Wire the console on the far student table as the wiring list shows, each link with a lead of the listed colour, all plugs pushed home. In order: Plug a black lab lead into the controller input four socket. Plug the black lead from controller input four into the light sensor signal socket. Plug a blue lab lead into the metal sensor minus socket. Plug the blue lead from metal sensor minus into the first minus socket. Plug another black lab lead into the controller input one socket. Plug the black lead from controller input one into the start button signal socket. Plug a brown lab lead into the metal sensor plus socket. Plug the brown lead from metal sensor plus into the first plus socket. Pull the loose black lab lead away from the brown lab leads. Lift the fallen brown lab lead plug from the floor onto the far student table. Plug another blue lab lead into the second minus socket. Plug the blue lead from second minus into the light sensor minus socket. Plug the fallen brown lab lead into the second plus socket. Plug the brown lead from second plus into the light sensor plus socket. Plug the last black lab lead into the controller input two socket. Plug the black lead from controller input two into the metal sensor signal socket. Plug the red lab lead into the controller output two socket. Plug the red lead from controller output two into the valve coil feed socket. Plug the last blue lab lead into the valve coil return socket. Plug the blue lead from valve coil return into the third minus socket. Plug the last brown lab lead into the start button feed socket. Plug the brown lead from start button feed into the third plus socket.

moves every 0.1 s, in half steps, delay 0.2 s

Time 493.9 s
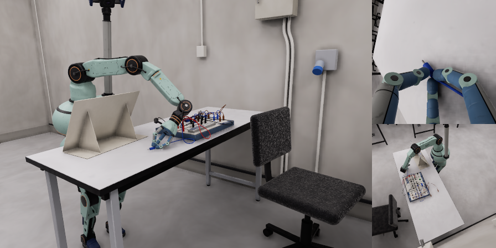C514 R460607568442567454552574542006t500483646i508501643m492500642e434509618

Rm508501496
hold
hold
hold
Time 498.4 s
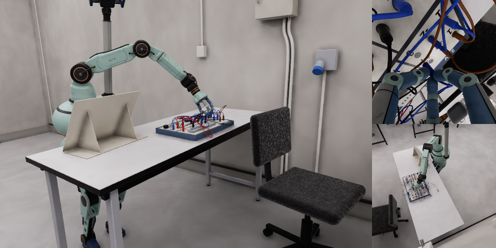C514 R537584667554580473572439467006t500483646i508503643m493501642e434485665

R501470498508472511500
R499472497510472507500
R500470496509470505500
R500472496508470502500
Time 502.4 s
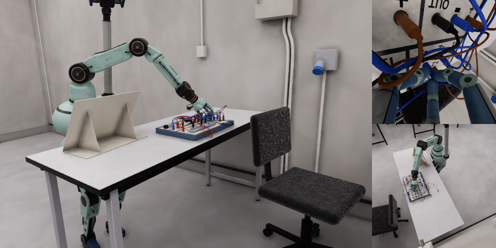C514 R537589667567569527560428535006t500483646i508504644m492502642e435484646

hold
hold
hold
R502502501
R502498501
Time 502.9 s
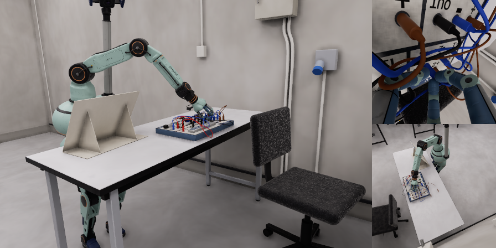C514 R537590667567569527560428535008t500483646i507506644m492504643e435485646

R500496500
R500496500
R504496500
R508498502
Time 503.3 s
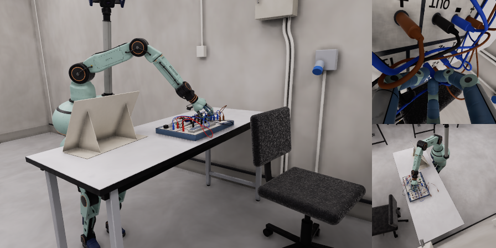C514 R537589667566570527560428535007t500483646i508505644m492502642e435484646

R506502501
hold
R500506500
R502508501
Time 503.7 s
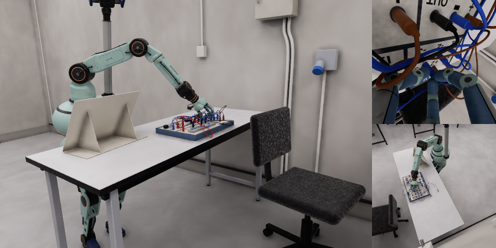C514 R538589667566570527560428535006t500483646i508504644m492502642e435485646

R502510501
R500510500
R500510500i493496496m509497495
Ri493495496
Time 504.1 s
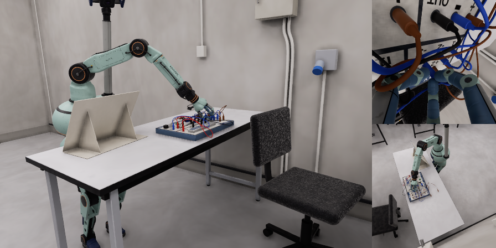C514 R538589667567569528560428535007t500483646i507506644m492503643e435486646

hold
hold
R500502500
R500498500
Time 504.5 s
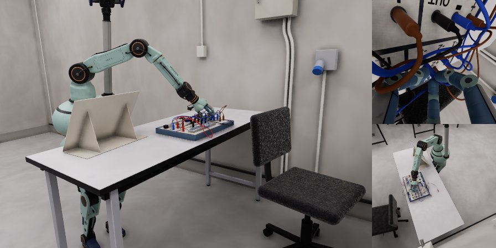C514 R539590667567569528560428535007t500483646i507506644m492504643e435486646

R500496500
Ri493497496m509498495
R504498502m508499496
R506498501i492498496m508500496
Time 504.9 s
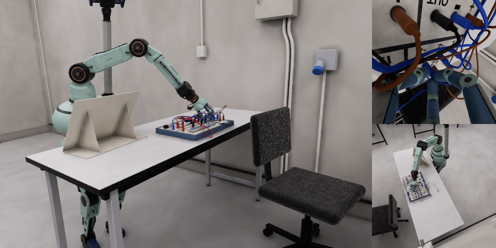C514 R538589667566570528560428535007t500483647i508504644m492502642e435485646

R504500500
R503504499
R502506501
R502510501
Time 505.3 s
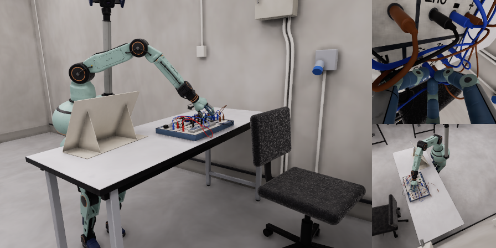C514 R539589667566570528560429535007t500483647i508505644m492502643e435485646

R502510501
R502510501
R502510501
Rm509497495
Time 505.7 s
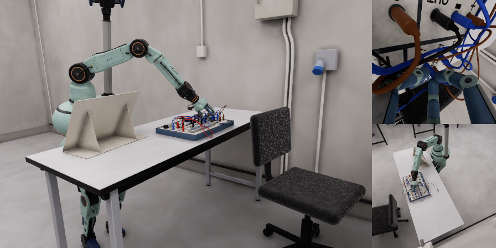C514 R539590667566570527560428535008t500483646i507506644m492504643e435486646

R502508501
Ri493494496
R502506501i493494495
R502502501
R502498501
R502496501
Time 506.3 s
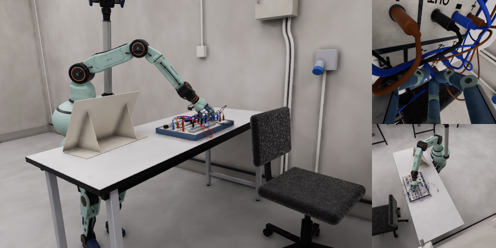C514 R539590667566570527560428535008t500484646i507507644m492504644e435486646

R502496501
R504498500
Ri492498496
R503502499
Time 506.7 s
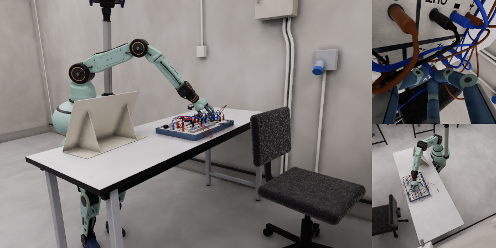C514 R539589667566570528561429535007t500482647i508504644m492503643e435485646

R503504499
R503506499
R502508501
R502510501
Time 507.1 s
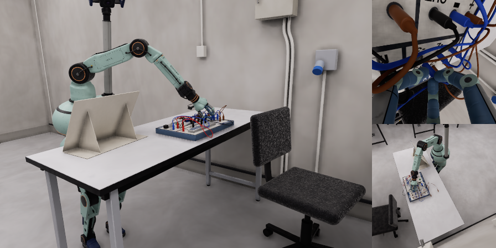C514 R539589667566570528561429535007t500482647i507505644m492503643e435486646

R502512501
hold
hold
hold
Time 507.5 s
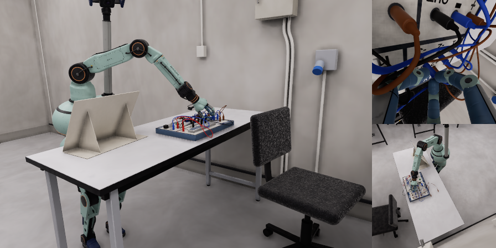C514 R539590667566570528560428535008t500484646i507507644m492504644e435486646

R502502501
R502498501
R504496502
R502496501
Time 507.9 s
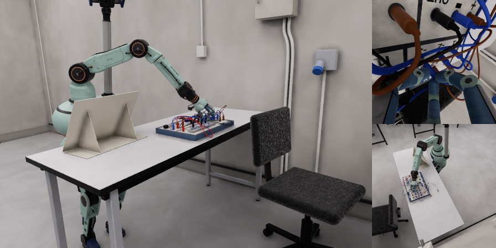C514 R539590667566570527560429535008t500484646i507507644m491504644e435486646

R502498501
Rm508499496
R499502502
R499504502
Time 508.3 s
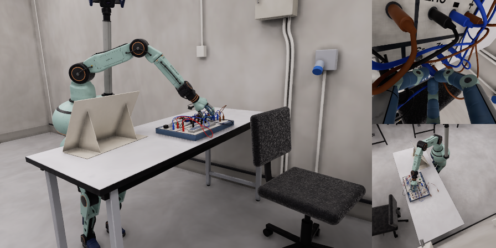C514 R539589667566570528560429535007t500483647i507505644m493502643e435486646

R502506501
R502508501m507500497
R500508500m506499497
R500506500
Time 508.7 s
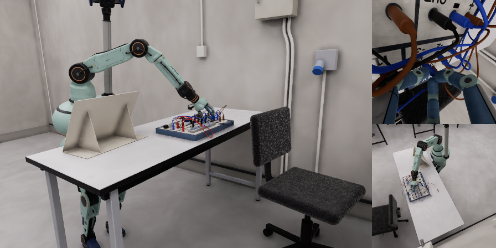C514 R539589667566570528560428535004t500483646i506505643m494502642e435486647

hold
R500502500m506500497
hold
hold
